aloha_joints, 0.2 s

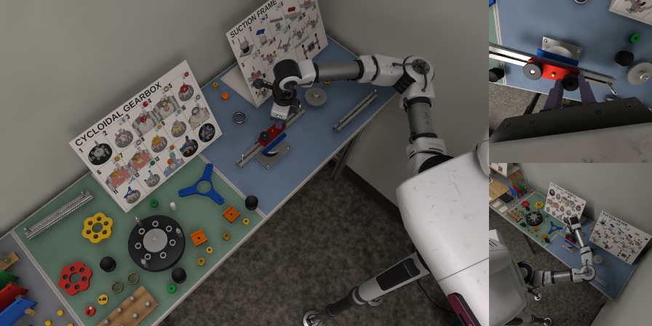R joints 31 93 -82 109 -85 97 -152, 673 183 153, 0 -1 -100, 77 -63 1, 29. Torso joints 680. Base. Camera 79 569 1227, 41 -19 -89, -39 -92 1
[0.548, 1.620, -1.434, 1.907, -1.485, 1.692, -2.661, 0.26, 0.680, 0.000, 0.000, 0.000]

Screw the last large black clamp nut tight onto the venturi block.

[0.549, 1.613, -1.444, 1.910, -1.496, 1.684, -2.660, 0.00, 0.680, 0.000, 0.000, 0.000]
